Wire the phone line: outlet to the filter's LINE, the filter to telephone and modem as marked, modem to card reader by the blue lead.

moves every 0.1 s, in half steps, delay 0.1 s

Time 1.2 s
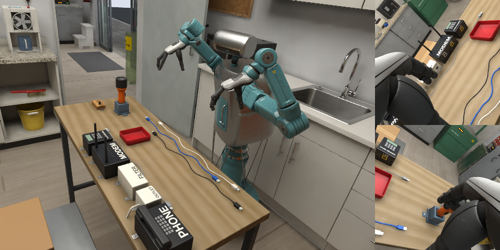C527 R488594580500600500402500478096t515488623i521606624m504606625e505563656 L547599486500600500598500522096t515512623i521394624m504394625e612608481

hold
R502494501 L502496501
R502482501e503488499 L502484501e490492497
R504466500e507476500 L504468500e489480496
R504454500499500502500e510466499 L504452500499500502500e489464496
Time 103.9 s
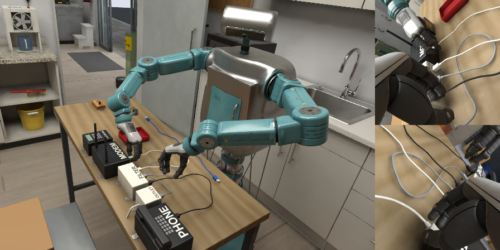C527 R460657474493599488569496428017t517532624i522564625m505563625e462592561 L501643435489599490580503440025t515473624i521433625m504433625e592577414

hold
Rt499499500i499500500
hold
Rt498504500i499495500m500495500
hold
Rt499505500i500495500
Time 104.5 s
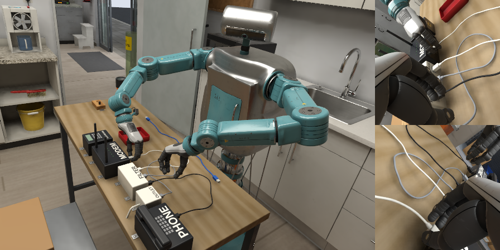C527 R460657474493599488569496428014t515532624i521560626m505561625e462592561 L501643435489599490580503440025t515473624i521433625m504433625e592577414

Rt500499500i500494500m500495500
Ri500494500m499500500
Rt501508498i499495498m500498499
Rt503526490i499488493m500494496
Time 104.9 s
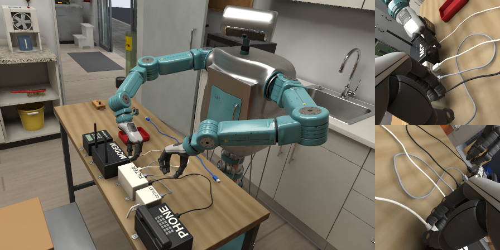C527 R460657474493599488569496428010t515531625i521555626m504558626e462592561 L501643435489599490580503440025t515473624i521433625m504433625e592577414

Rt504533486i498484491m501491495
R495500497i499482491m500490495
R483498493
R471496490499500502500t504532485i501478490m500489495
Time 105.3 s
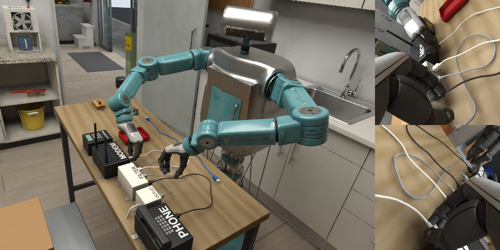C527 R460657473493599488570496428006t516536624i520556625m504557625e462592561 L501643435488599490580503440025t515473624i521433625m504433625e592577414

R463496488t503535482i497476488m501488494
R463498488t503538479i497473486m501486493
R464496491
R476498493t502537479m501485493e499490497
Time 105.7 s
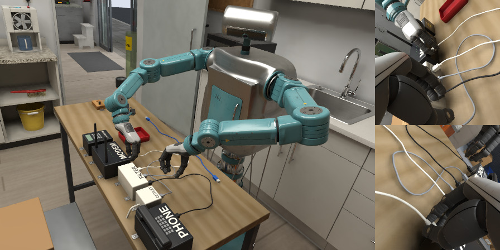C527 R458657473495599489571496430005t519538623i522558626m503558625e464594557 L501643436488599490580503440025t515473624i521433625m504433625e592577414

R496500495t502537479i497471485
R504500498
R504500498
hold
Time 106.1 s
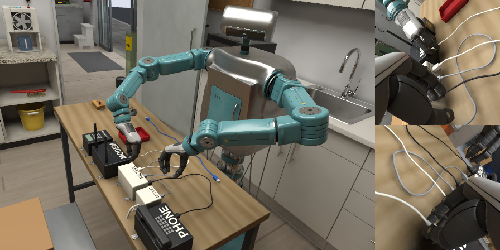C527 R459657473493599488570496429005t518537624i521557626m502558625e463592559 L500643436489599490580503440025t515473624i521433625m504433625e592577414

hold
hold
Rt503538480m503485493 L505502496500492500500
R501500498t501528487i499480491m503490495 L509502492500484500500
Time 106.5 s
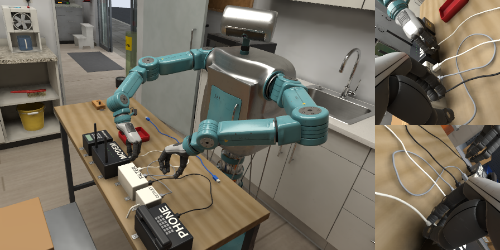C527 R459657473493599488570496428005t518537624i521557625m502558625e462592560 L501643435489599490580503440025t515473624i521433625m504433625e592577414

R501498498t499507497i500496497m501500498 L512502488501478498500
R503494499t498492500i501508500m500508500 L514504487501474498500
R502482501t500490500i503511500m500509500 L516506484503470499500
R509470508500502500500t500490500i502511500m501508500 L516504484502468501500
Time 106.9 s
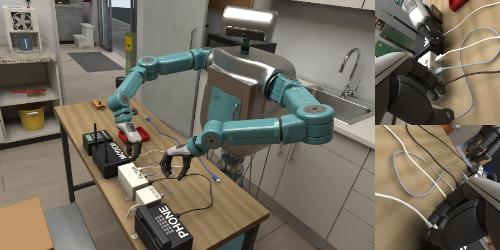C527 R459656473492599488570496428012t515534624i520560625m503562625e462592560 L503644433491599489589503455025t515473624i521433625m504433625e595576414

R511458529500512500500i501505500m501503500 L518504485500466500500
R505450551500526500500t500499500e470444575 L518504485501468498500e517494503
R488460572501542498500i500499500e473436593 L518506485501468498500e517496498
R472478583502552497500e482440598 L518504485501468498500
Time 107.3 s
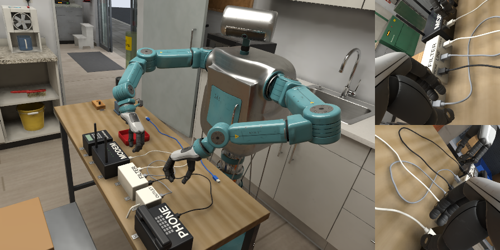C527 R460648480490599489560497420026t515526624i521567625m504567625e458584569 L507645430494599488597503476025t515473624i521433625m504433625e599575414

R464494586502558497500e492444590 L516504484501466498500
R461502584502560497500e500442576 L516504484501466498500
R460504581502560497500e505452568 L517504482500468500500
R458504580502558497500e506486577 L517506482502468501500
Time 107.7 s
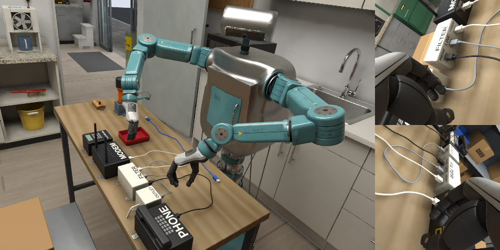C527 R453646498488599494523497403025t515527624i521567625m504567625e456572588 L511646426498599488600502500025t515473624i521433625m504433625e602575414

R457504582501558498500e508510586 L518504485503468499500
R454506582501560498500 L518506485501468498500
R455504581501562498500 L516504484501468498500
R455504581504562498500 L517504482501468498500
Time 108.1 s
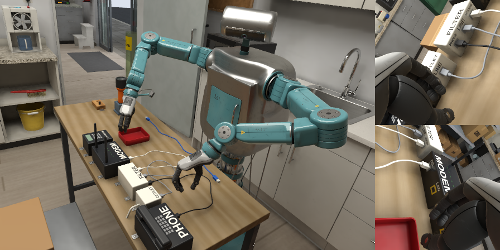C527 R444647515489599499481497402025t515527624i521567625m504567625e458571604 L515647423501599489597502523025t515473624i521433625m504433625e605577414

R455504581504560498500 L518504485501468498500
R454504580501560498500 L518506485500468500500
R456504579501558498500 L516506484500470500500
R459504574503554499500e516502537 L515504486501472498500
